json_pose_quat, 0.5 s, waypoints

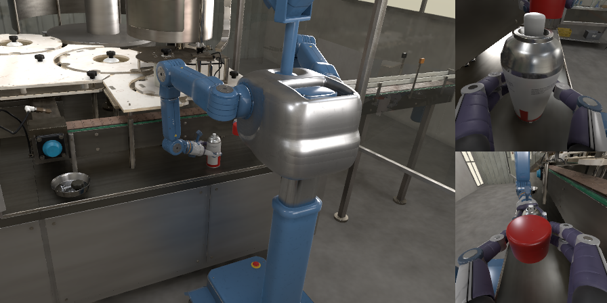R 453 -59 173, 0 95 -30, 100 0 0, 57, tips 0 -40 145, 12 34 146, -12 34 146. L 453 64 75, 16 -93 -34, -99 -17 0, 56, tips 0 36 144, 12 -36 146, -12 -38 146. Camera -998 793 905, 78 -43 -46, -45 -89 7
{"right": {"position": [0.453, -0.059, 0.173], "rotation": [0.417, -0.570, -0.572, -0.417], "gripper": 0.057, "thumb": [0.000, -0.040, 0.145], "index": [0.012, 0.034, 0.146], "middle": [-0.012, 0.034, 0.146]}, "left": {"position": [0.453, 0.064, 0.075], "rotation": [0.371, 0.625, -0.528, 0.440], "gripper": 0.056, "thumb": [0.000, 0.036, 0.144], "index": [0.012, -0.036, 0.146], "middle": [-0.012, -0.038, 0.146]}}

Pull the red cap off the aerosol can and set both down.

{"right": {"position": [0.452, -0.062, 0.062], "rotation": [0.415, -0.572, -0.573, -0.415], "gripper": 0.042, "thumb": [0.000, 0.007, 0.126], "index": [0.012, -0.004, 0.132], "middle": [-0.012, -0.004, 0.132]}, "left": {"position": [0.454, 0.064, 0.074], "rotation": [0.370, 0.625, -0.528, 0.439], "gripper": 0.041, "thumb": [0.000, -0.008, 0.125], "index": [0.012, 0.002, 0.133], "middle": [-0.012, 0.002, 0.133]}}
